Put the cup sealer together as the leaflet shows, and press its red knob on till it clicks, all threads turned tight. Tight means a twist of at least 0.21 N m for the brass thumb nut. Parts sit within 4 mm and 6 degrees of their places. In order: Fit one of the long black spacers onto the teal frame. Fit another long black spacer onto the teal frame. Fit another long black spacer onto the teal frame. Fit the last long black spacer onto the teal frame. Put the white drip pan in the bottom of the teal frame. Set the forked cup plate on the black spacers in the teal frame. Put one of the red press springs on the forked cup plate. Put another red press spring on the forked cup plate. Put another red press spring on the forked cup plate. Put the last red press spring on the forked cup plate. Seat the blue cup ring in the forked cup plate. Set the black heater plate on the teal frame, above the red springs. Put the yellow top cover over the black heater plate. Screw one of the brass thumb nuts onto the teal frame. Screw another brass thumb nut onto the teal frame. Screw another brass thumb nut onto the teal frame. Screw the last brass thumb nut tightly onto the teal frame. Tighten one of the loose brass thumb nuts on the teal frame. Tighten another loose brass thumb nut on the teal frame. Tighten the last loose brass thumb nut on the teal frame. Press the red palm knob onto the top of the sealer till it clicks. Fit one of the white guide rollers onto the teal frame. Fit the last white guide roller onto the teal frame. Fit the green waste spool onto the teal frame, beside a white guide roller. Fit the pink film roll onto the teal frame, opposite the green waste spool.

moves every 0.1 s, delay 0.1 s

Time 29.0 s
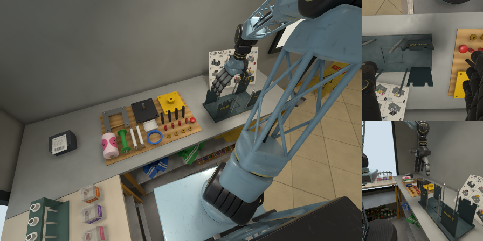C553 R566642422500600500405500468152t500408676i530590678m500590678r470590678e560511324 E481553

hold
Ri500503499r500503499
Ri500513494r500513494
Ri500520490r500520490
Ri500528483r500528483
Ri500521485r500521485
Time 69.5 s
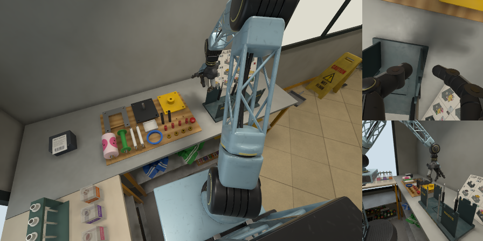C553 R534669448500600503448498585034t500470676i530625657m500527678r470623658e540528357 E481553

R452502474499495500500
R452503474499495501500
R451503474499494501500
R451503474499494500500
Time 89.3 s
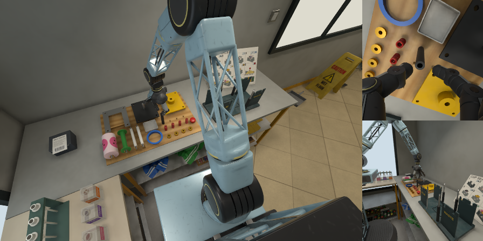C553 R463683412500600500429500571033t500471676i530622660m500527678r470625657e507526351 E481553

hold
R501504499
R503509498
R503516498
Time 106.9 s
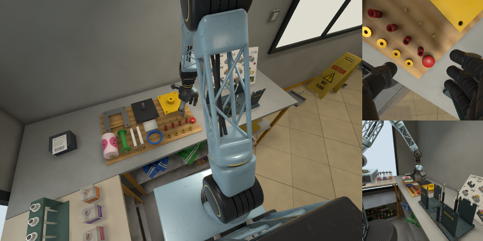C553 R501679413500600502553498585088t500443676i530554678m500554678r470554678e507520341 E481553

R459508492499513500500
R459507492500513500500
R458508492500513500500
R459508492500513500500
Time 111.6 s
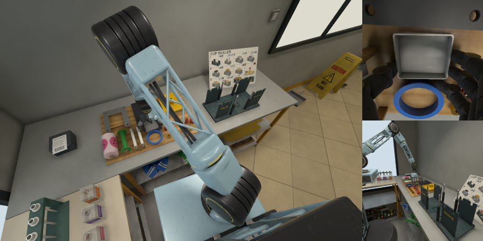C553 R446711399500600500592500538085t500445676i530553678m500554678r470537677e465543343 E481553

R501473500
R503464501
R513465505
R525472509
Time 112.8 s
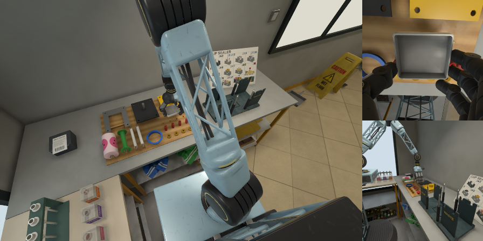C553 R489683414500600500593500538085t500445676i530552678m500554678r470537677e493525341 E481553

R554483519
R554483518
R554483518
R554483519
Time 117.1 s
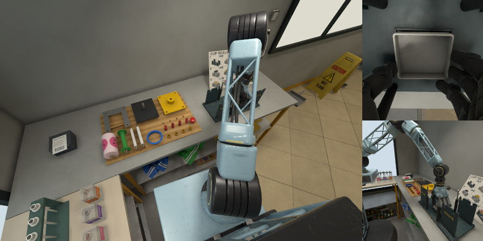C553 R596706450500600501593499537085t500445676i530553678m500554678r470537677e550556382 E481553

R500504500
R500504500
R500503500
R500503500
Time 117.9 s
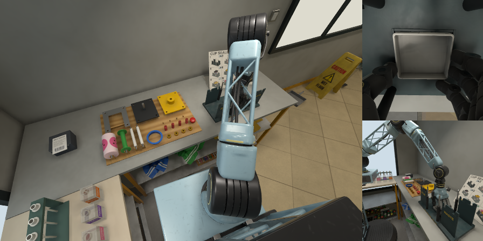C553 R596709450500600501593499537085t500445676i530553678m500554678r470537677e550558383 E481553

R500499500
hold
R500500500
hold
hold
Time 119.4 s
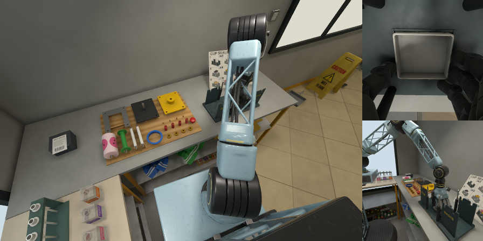C553 R596709450500600501593499537096t500440676i530558678m500559678r470543678e550558383 E481553

Rt500497500i500502500m500502500r500515500
Rt500501500i500499500m500499500r500511500
hold
hold
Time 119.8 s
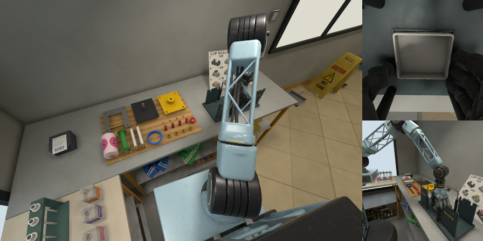C553 R596709450500600501593499537099t500438676i530560678m500560678r470559678e550558383 E481553

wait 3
R500497500
R500493500
R500488500
R499484500
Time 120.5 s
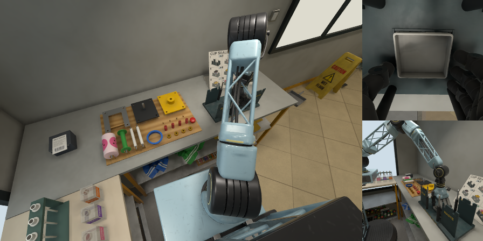C553 R596707450500600501593499537099t500438676i530560678m500560678r470559678e550556382 E481553

R499484500
R500489500
R500494500
hold
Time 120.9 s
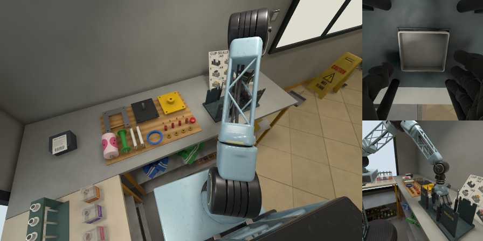C553 R596702450500600501593499537099t500438676i530560678m500560678r470559678e549553380 E481553

hold
hold
R501493500
R501485500
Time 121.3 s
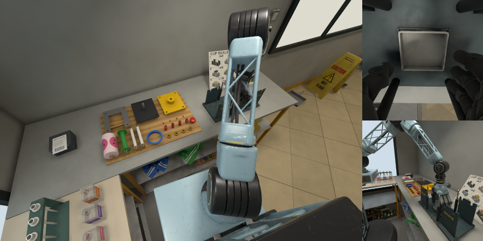C553 R596701450500600501593500537099t500438676i530560678m500560678r470559678e549553380 E481553

R500470500
R499459500
R498447500
R495443500499499500500
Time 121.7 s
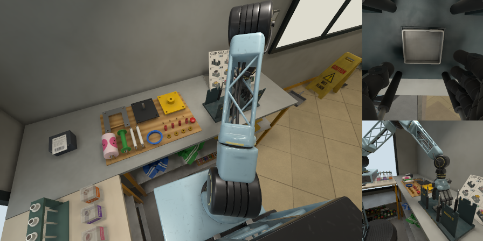C553 R596688450500600501593499537099t500438676i530560678m500560678r470559678e546544373 E481553

R490443500499498500500
R485446500499497500500
R477450499500495500500
R469456498500493500500t500503500i500498500m500498500r500499500
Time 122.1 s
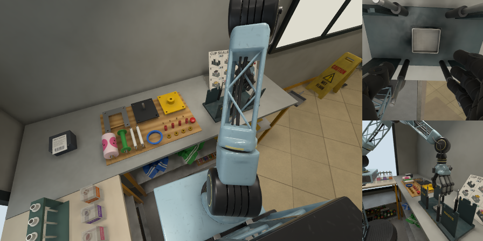C553 R591665450500600501592499540099t500438676i530560678m500560678r470559678e541533363 E481553

R460466497499492500500t500507500i500494500m500494500r500495500
R455476498499491500500t500510500i500491500m500491500r500492500
R452487498499490500500t500510500i500489500m500489500r500489500
R451495497499490500500i500489500m500489500r500489500
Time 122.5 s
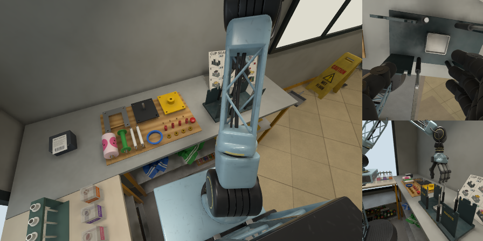C553 R575652449501600501586499550085t500445676i530553678m500554678r470554678e533526355 E481553

R449503497499490500500t500506500i500495500m500495500r500495500
R449507497500490501500i500496500m500495500r500495500
R450510497500490501500t500504500
R451510497500490500500t500502500m500499500r500498500
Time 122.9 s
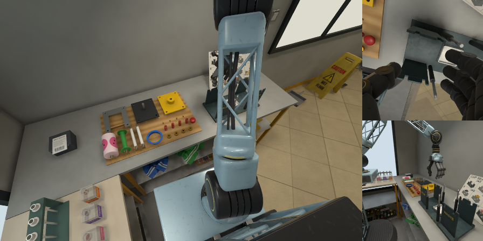C553 R554653448500600501578499562071t500451676i530545678m500545678r470545678e526524352 E481553

R451511497500490500500t500506499i500496500m500497500r500497500
R450511497500490500500t500501500i500499500m500500501r500499500
R451511496500490501500t500505499i500498500m500497500r500497499
R451511497499490500500t500499500i500501500m500501500r500501500
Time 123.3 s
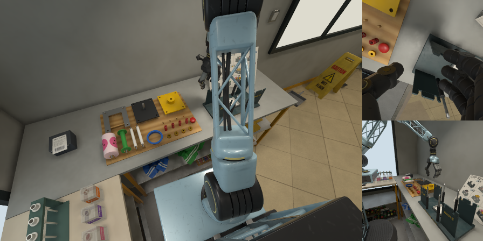C553 R533657447501600501568499573066t500455676i530543678m500544678r470543678e519524351 E481553

R450511497499490500500m500500499r500501500
R449510497500490500500t500499500m500501500
R451510496500490501500
R451510497500490501500
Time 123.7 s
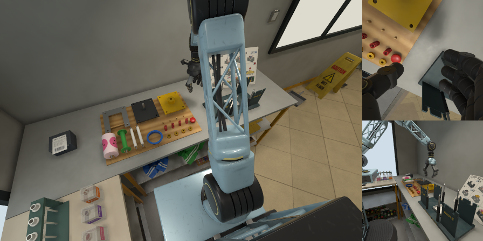C553 R513662445501600500557499582065t500455676i530543678m500544678r470543678e512526352 E481553

R451511497500490501500
R450511497500490500500
R450511496500490500500
R450511497500490500500
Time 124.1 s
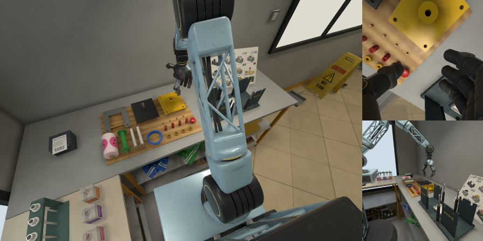C553 R492666444501600500545500590066t500455676i530543678m500544678r470543678e504529353 E481553

R451511497500489501500
R451511497500489501500
R451511497500490501500
R450511497500490500500
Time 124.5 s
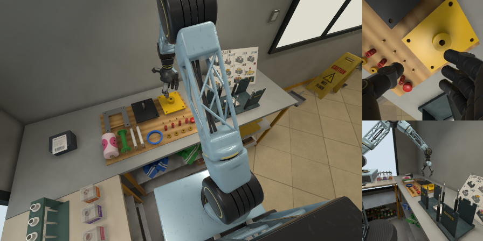C553 R472671443500600500530500595066t500455676i530543678m500544678r470543678e496533355 E481553

R450511496501490500500
R451511496501490500500
R451511496500490501500
R451511497500490501500
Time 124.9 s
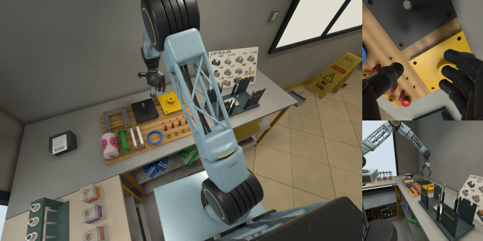C553 R451675442501600500516500599066t500455676i530543678m500544678r470543678e486539356 E481553

R451511497500490501500
R450510497500490500500
R451511497500490500500
R450511497500490500500
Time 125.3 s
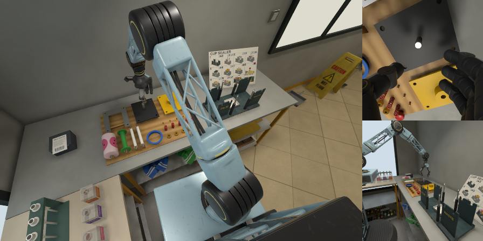C553 R431680440501600500502500600066t500455676i530544678m500544678r470543678e477547358 E481553

R451511497501490501500
R450511497501490501500
R451511497500490501500
R450511496500490501500
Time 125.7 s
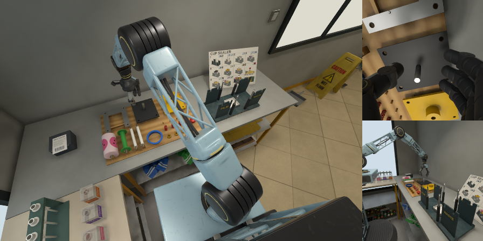C553 R410685439500600500488500599066t500455676i530544678m500544678r470543678e467557360 E481553

R451511497500490500500
R454510496500491500500
R471507498501494501500
R489503499
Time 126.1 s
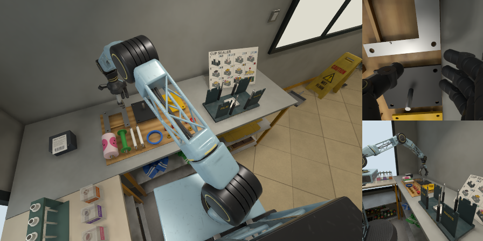C553 R391689437501600499474501597066t500455676i530544678m500544678r470543678e459568361 E481553

hold
hold
R481505499499496500500
R464508498499492500500
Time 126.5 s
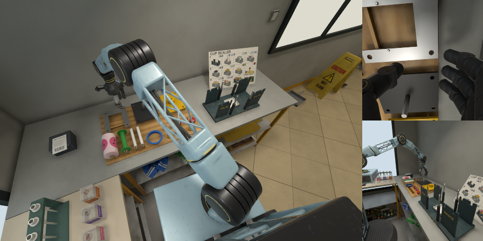C553 R390689438500600500473500596066t500455676i530544678m500544678r470543678e458570361 E481553

R458514497500492500500
R467517498501494500500
R480521498500496500500
R491525500500498500500
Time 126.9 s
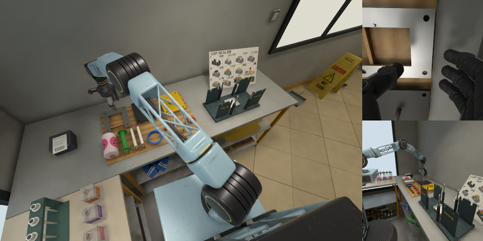C553 R374695437500600500463500593066t500455676i530544678m500544678r470543678e450584362 E481553

R497522500
R500513500
R500506499
hold
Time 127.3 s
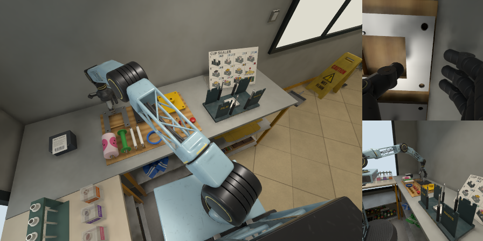C553 R373703437501600500462501593066t500455676i530544678m500544678r470543678e449589363 E481553

hold
hold
hold
R501504498
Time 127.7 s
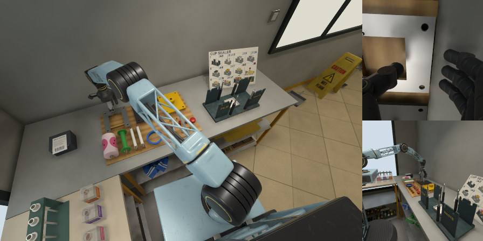C553 R373703436500600500462500593066t500455676i530544678m500544678r470543678e449589363 E481553

R501508495500499501500
R500514494
R499517495
R500516497
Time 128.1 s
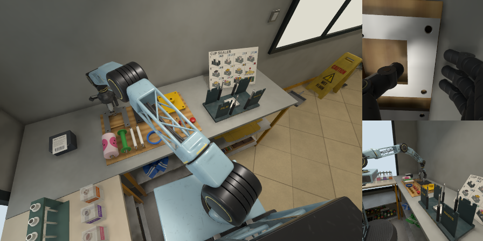C553 R373708435500600500462500592066t500455676i530544678m500544678r470543678e448590363 E481553

R500511499
hold
hold
hold
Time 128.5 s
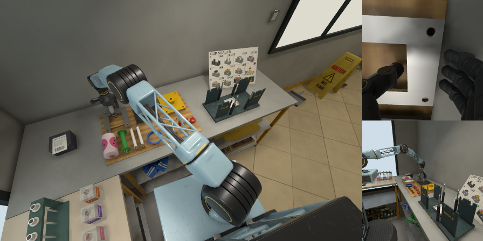C553 R373711434500600500462500592066t500455676i530544678m500544678r470543678e448591363 E481553

R501500499t500503500i500497500m500496500r500497500
Rt500507500i500493500m500493500r500493500
Rt500510500i500490500m500490500r500490500
Rt500512500i500489500m500489500r500489500
Rt500502500i500499500m500499500r500499500
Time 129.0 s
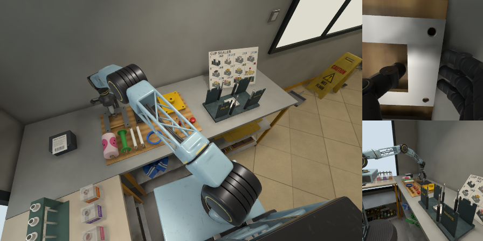C553 R373711434500600500462500592051t500461676i530536678m500536678r470536678e448591363 E481553

Rt500508498i500497499m500497499r500497499
Rt500517495i500493498m500493498r500492498
Rt500523493i500489497m500488497r500488497
hold
Rt500523493i500486497m500486497r500486497
hold
hold
R500499500
hold
R500498500
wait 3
R500492500
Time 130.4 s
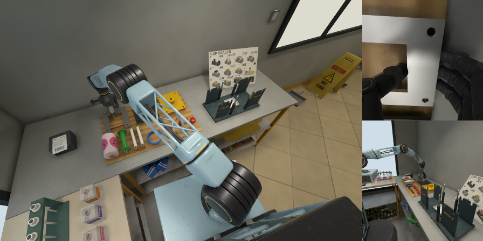C553 R373711434500600500462500592046t500465675i530534678m500534678r470534678e448591363 E481553

R500483500
R500468500
R502455501
R509446502
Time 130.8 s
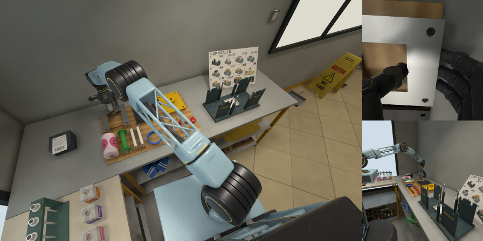C553 R373700434499600500462499592046t500464675i530534678m500534678r470534678e450584361 E481553

R518446503499500499500
R530452506
R542462508
R552475510
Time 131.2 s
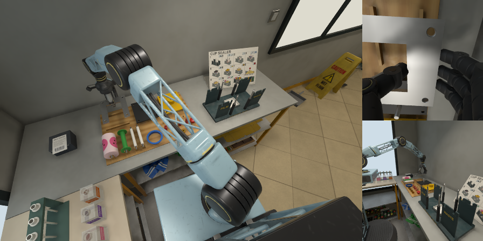C553 R384681436500600501462499592046t500464675i530534678m500534678r470534678e458567359 E481553

R556484510
R557490510
R558491510498500499500
R558491510
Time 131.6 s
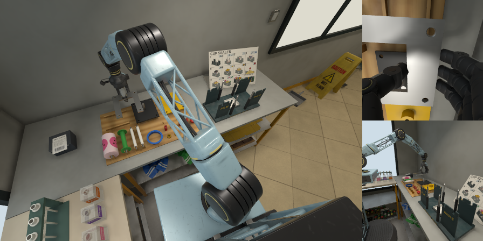C553 R407676440499600500461500592046t500464675i530534678m500534678r470534678e471554360 E481553

R558491511
R557491511
R558491510
R558491510499499499500
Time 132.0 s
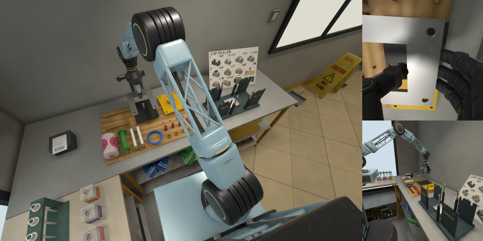C553 R431673445500600500461500592046t500464675i530534678m500534678r470534678e484545361 E481553

R558491510
R557491511498500499500
R557491511
R557491511
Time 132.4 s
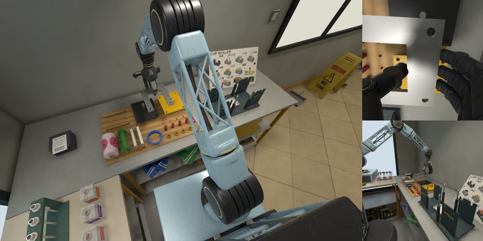C553 R455670449500600499461501592046t500464675i530534678m500534678r470534678e496540362 E481553

R558491510
R558491510
R558491510499500499500
R557492510
